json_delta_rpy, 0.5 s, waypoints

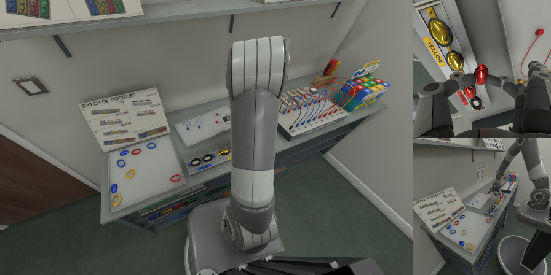R 534 -178 919, 12 -2 -99, 98 -17 12, 19, tips 0 -24 158, 30 105 172, 0 18 161, -30 95 176. Base. Camera 13 138 1594, 61 -15 -78, -24 -97 0

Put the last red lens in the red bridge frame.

{"arm": {"position": {"x": -24.9, "y": -120.8, "z": -8.9}, "rotation": {"roll": -0.1, "pitch": 0.2, "yaw": 16.1}, "grip": 0.03, "thumb": {"thumb_x": 0.0, "thumb_y": 5.8, "thumb_z": -2.9}, "index": {"index_x": 0.0, "index_y": -0.1, "index_z": 0.1}, "middle": {"middle_x": 0.0, "middle_y": -8.0, "middle_z": -3.6}, "ring": {"ring_x": 0.0, "ring_y": -0.2, "ring_z": 0.1}}}
